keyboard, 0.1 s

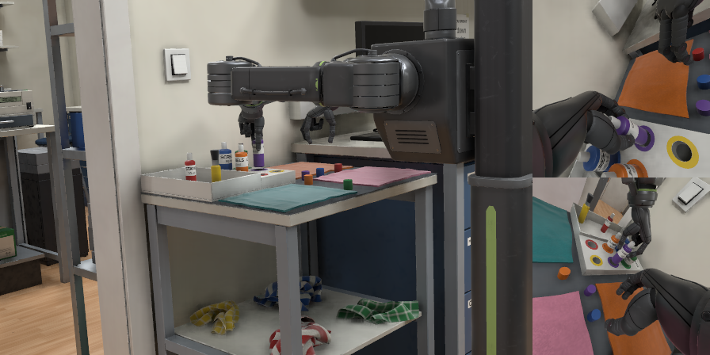R 135 192 1846, -1 100 0, -100 -1 7, 42, tips 13 12 105, 20 66 106, 5 67 105, -9 34 56, -18 33 50. L -33 198 1812, 0 100 0, 8 0 -100, 21, tips 13 -22 105, 21 -56 105, 5 -55 105, -8 -36 47, -18 -35 43. Base. Camera 1095, -1 15 99, 100 5 0

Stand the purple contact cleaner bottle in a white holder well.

L> f2 x15 index -1 1 0
